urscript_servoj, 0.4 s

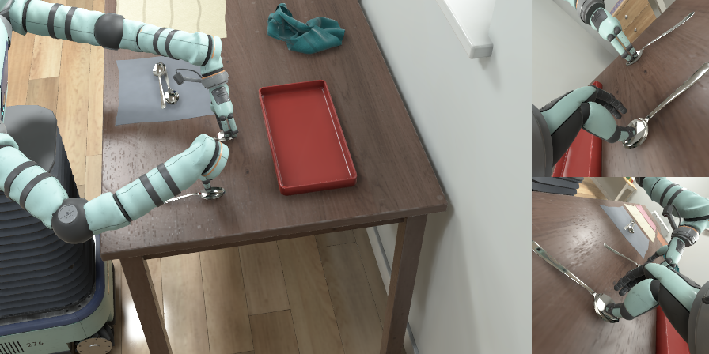R joints 65 64 -28 76 140 -108 -31, 587 -303 39, 1 0 -100, 5 100 0, 26, tips 12 20 105, 18 59 105, 4 58 106. L joints 98 6 -40 38 93 -79 -9, 651 -141 41, 3 1 -100, -28 96 0, 26, tips 13 -20 105, 18 -58 105, 3 -58 106. Torso joints 122. Base. Camera 581 -1406 1192, 9 68 -72, 98 -17 -5
servoj([1.1316, 1.1170, -0.4810, 1.3321, 2.4401, -1.8803, -0.5485]) # right
rq_move(174) # right
set_thumb([0.012, 0.020, 0.105]) # right
set_index([0.018, 0.059, 0.105]) # right
set_middle([0.004, 0.058, 0.106]) # right
servoj([1.7163, 0.0974, -0.6967, 0.6690, 1.6268, -1.3867, -0.1516]) # left
rq_move(172) # left
set_thumb([0.013, -0.020, 0.105]) # left
set_index([0.018, -0.058, 0.105]) # left
set_middle([0.003, -0.058, 0.106]) # left
set_torso([0.122])
set_base([0.000, 0.000, 0.0000])

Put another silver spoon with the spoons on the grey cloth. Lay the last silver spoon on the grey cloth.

servoj([1.1225, 1.1129, -0.4792, 1.3299, 2.4314, -1.8743, -0.5580]) # right
rq_move(173) # right
set_thumb([0.013, 0.020, 0.105]) # right
set_middle([0.004, 0.059, 0.106]) # right
servoj([1.7060, 0.0933, -0.7003, 0.6668, 1.6150, -1.3702, -0.1609]) # left
set_middle([0.003, -0.059, 0.106]) # left
